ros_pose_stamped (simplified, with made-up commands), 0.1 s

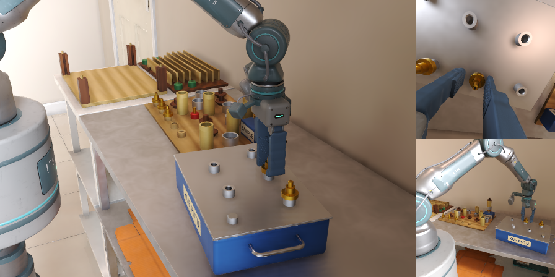R 657 -213 121, 2 1 -100, -17 99 1, 41. Base. Camera 456 -1042 572, 9 90 -43, 99 -10 -1
pose: {position: {x: 0.6572, y: -0.2130, z: 0.1209}, orientation: {x: -0.084, y: 0.996, z: 0.004, w: 0.012}}
gripper: {position: 0.0413}
base: {forward: 0.0000, left: 0.0000, turn_left: 0.000}

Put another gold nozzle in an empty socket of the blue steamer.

pose: {position: {x: 0.6551, y: -0.2069, z: 0.1483}, orientation: {x: -0.084, y: 0.996, z: 0.004, w: 0.013}}
base: {forward: 0.0001, left: 0.0001, turn_left: 0.000}
